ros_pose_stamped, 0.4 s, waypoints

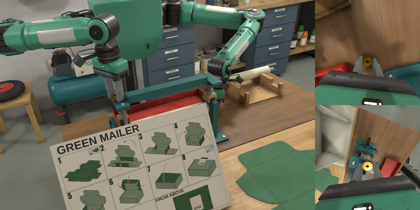R 645 -209 1041, 0 0 -100, -87 -49 0, 29. L 543 234 795, 0 0 -100, 88 -47 0, 28. Base. Camera 1369 -317 1420, -82 28 -51, 36 93 -8
right_pose: {position: {x: 0.6448, y: -0.2089, z: 1.0412}, orientation: {x: 0.862, y: -0.507, z: -0.001, w: 0.000}}
right_gripper: {position: 0.0288}
left_pose: {position: {x: 0.5431, y: 0.2337, z: 0.7948}, orientation: {x: -0.858, y: -0.514, z: -0.002, w: 0.001}}
left_gripper: {position: 0.0283}
base: {forward: 0.0000, left: 0.0000, turn_left: 0.000}

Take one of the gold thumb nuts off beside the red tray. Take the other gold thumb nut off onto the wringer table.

right_pose: {position: {x: 0.6333, y: -0.2115, z: 1.0653}, orientation: {x: 0.862, y: -0.507, z: -0.001, w: 0.000}}
right_gripper: {position: 0.0000}
left_pose: {position: {x: 0.5433, y: 0.2333, z: 0.7931}, orientation: {x: -0.857, y: -0.515, z: -0.002, w: 0.001}}
left_gripper: {position: 0.0004}
base: {forward: 0.0000, left: 0.0002, turn_left: 0.000}
